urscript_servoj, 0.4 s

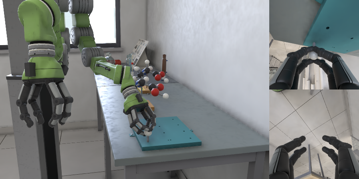R joints 75 -12 74 62 54 -140 -4, 204 -650 213, 7 -24 -97, 95 -27 14, 46, tips 18 -31 146, 18 31 147, -18 31 147, -18 -31 147. L joints -56 1 42 46 11 -53 -71, 443 -314 45, 43 -54 -72, 79 62 0, 0, tips 19 3 144, 18 -7 145, -18 -6 143, -18 4 143. Torso joints 741. Base. Camera 448 -1222 444, -6 96 -26, 100 6 0
servoj([1.3070, -0.2155, 1.2920, 1.0853, 0.9500, -2.4493, -0.0715]) # right
rq_move(163) # right
set_thumb([0.018, -0.031, 0.146]) # right
set_index([0.018, 0.031, 0.147]) # right
set_middle([-0.018, 0.031, 0.147]) # right
set_ring([-0.018, -0.031, 0.147]) # right
servoj([-0.9709, 0.0262, 0.7379, 0.7982, 0.1838, -0.9311, -1.2342]) # left
rq_move(255) # left
set_thumb([0.019, 0.003, 0.144]) # left
set_index([0.018, -0.007, 0.145]) # left
set_middle([-0.018, -0.006, 0.143]) # left
set_ring([-0.018, 0.004, 0.143]) # left
set_torso([0.741])
set_base([0.000, 0.000, 0.0000])

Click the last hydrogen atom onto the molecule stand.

servoj([1.3072, -0.2171, 1.2932, 1.0863, 0.9506, -2.4499, -0.0711]) # right
set_ring([-0.018, -0.031, 0.146]) # right
servoj([-0.9597, -0.1255, 0.8904, 0.9362, 0.2115, -1.0763, -1.1606]) # left
set_thumb([0.018, -0.025, 0.123]) # left
set_index([0.018, 0.036, 0.109]) # left
set_middle([-0.018, 0.032, 0.113]) # left
set_ring([-0.018, -0.035, 0.110]) # left
set_base([0.000, 0.000, -0.0002])
